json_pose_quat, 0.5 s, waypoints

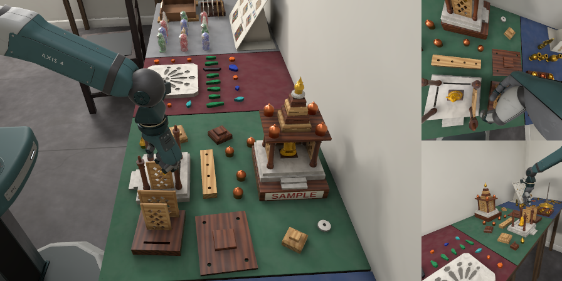R 542 -18 166, -47 37 -81, 64 -49 -59, 9, tips 15 26 125, 18 58 109, 6 44 74. Base. Camera 685 -630 766, -1 75 -66, 100 -2 -4
{"arm": {"position": [0.542, -0.018, 0.166], "rotation": [0.281, -0.852, -0.421, 0.134], "gripper": 0.009, "thumb": [0.015, 0.026, 0.125], "index": [0.018, 0.058, 0.109], "middle": [0.006, 0.044, 0.074]}, "base": [0.000, 0.000, 0.000]}

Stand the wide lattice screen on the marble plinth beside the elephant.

{"arm": {"position": [0.545, -0.041, 0.167], "rotation": [0.215, -0.650, -0.693, 0.228], "gripper": 0.010, "thumb": [0.015, 0.026, 0.124], "index": [0.018, 0.058, 0.108], "middle": [0.006, 0.044, 0.075]}}
